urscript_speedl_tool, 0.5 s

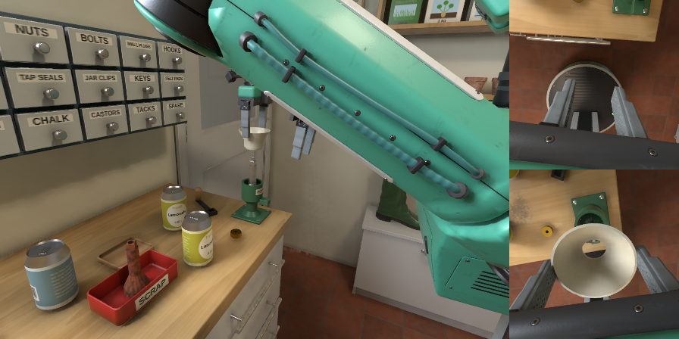R 4 145 764, 0 100 0, 46 0 89, 89. L 112 160 604, -14 99 9, 55 0 84, 42. Camera 412, 1 33 95, 100 -3 0

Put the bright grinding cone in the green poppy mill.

speedl(in_tool([-0.001, -0.005, 0.167, 0.00, 0.00, 0.00]), a=5) # right
rq_move(72) # right
speedl(in_tool([-0.004, -0.001, -0.001, 0.00, 0.01, 0.00]), a=5) # left
rq_move(158) # left
